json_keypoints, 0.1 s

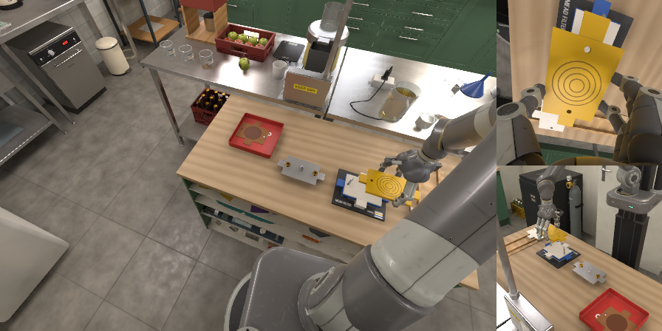R 533 -244 1000, 2 0 -100, 99 11 2, 146, tips 0 -73 176, 30 62 179, 0 96 176, -30 48 178. Base. Camera 8 175 1729, 53 14 -83, 26 -97 0
{"arm": {"points": [530.9, -243.7, 1120.3, 450.4, -252.4, 998.9, 615.3, -234.9, 1001.7], "thumb": [0.0, -73.4, 175.9], "index": [30.3, 62.3, 179.1], "middle": [0.0, 95.8, 175.9], "ring": [-30.3, 48.4, 178.3]}, "base": [0.0, 0.0, 0.000]}

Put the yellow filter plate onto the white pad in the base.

{"arm": {"points": [541.9, -205.6, 1115.5, 469.0, -213.1, 994.3, 618.5, -197.0, 996.7], "thumb": [0.0, -54.7, 177.4], "index": [30.3, 45.2, 179.0], "middle": [0.0, 95.7, 176.4], "ring": [-30.3, 32.2, 176.3]}, "base": [-0.1, 0.0, 0.000]}
